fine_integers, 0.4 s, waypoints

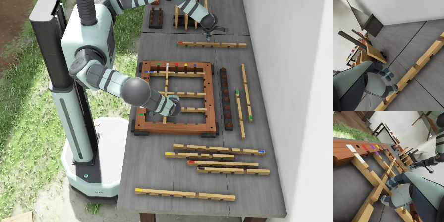R 386 -132 19, 1 19 -98, 1 98 19, 15, tips 12 26 104, 20 54 105, 6 54 105, -9 36 47. L 575 350 55, 0 2 -100, -1 -100 -2, 17, tips 12 -25 104, 20 -55 105, 6 -54 105, -8 -34 55. Base. Camera 397 -1126 1160, -2 65 -76, 100 4 1
38630,-13211,1910,206,31147,2941,1507,1195,2636,10403,1960,5388,10538,605,5419,10514,-863,3623,4686,57485,35027,5495,-31248,107,-29,1708,1234,-2485,10435,2037,-5458,10502,579,-5449,10507,-844,-3407,5521,0,0,0

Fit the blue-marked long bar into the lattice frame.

38749,-13360,3808,203,31144,2948,1655,1200,2490,10403,1969,5422,10539,503,5360,10512,-857,3412,5424,57495,35027,5485,-31253,105,-26,1730,1247,-2463,10439,2041,-5464,10500,576,-5466,10439,-846,-3407,5532,-11,-1,1
